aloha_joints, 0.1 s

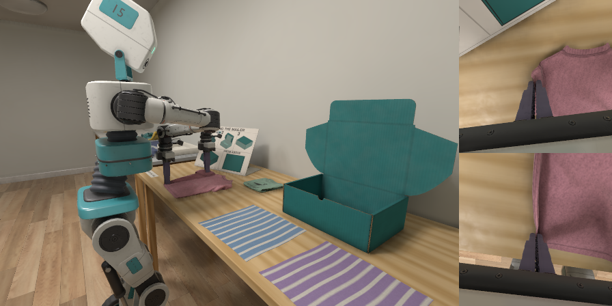R joints 80 -7 -105 105 -104 77 113, 247 105 23, 0 5 -100, 2 -100 -5, 3. L joints 94 28 -115 88 -84 66 60, 494 136 39, 0 -2 -100, 2 -100 2, 4. Torso joints 375. Base. Camera -98 -1043 405, 52 83 -20, 84 -54 0
[1.644, 0.481, -2.004, 1.537, -1.473, 1.154, 1.042, 0.03, 1.404, -0.127, -1.839, 1.824, -1.817, 1.335, 1.978, 0.02, 0.375, 0.000, 0.000, 0.000]

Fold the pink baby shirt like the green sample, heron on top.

[1.666, 0.411, -2.009, 1.509, -1.468, 1.214, 1.083, 0.00, 1.400, -0.045, -1.830, 1.905, -1.864, 1.276, 1.984, 0.03, 0.375, 0.000, 0.000, 0.000]
